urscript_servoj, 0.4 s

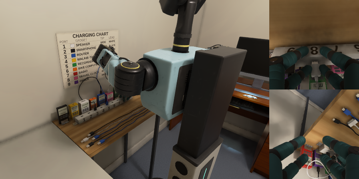R joints 97 90 -106 128 87 -59 -96, 422 -283 135, 30 28 -91, -69 72 0, 27, tips 19 -22 131, 19 22 131, -19 18 131, -19 -18 131. L joints 95 -10 -121 79 76 -67 12, 485 -71 43, 40 12 -91, -14 99 7, 17, tips 18 17 131, 19 -17 131, -19 -11 129, -19 16 132. Torso joints 692. Base. Camera -322 557 579, 68 -60 -42, -65 -76 5
servoj([1.6980, 1.5651, -1.8486, 2.2352, 1.5138, -1.0250, -1.6682]) # right
rq_move(193) # right
set_thumb([0.019, -0.022, 0.131]) # right
set_index([0.019, 0.022, 0.131]) # right
set_middle([-0.019, 0.018, 0.131]) # right
set_ring([-0.019, -0.018, 0.131]) # right
servoj([1.6632, -0.1673, -2.1112, 1.3725, 1.3290, -1.1690, 0.2162]) # left
rq_move(215) # left
set_thumb([0.018, 0.017, 0.131]) # left
set_index([0.019, -0.017, 0.131]) # left
set_middle([-0.019, -0.011, 0.129]) # left
set_ring([-0.019, 0.016, 0.132]) # left
set_torso([0.692])
set_base([0.000, 0.000, 0.0000])

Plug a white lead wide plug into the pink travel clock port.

servoj([1.6984, 1.5667, -1.8483, 2.2367, 1.5137, -1.0254, -1.6683]) # right
rq_move(192) # right
servoj([1.6613, -0.1670, -2.1117, 1.3705, 1.3305, -1.1681, 0.2156]) # left
set_thumb([0.019, 0.017, 0.131]) # left
set_middle([-0.019, -0.021, 0.128]) # left
set_ring([-0.019, 0.025, 0.132]) # left
set_base([0.000, 0.000, -0.0002])
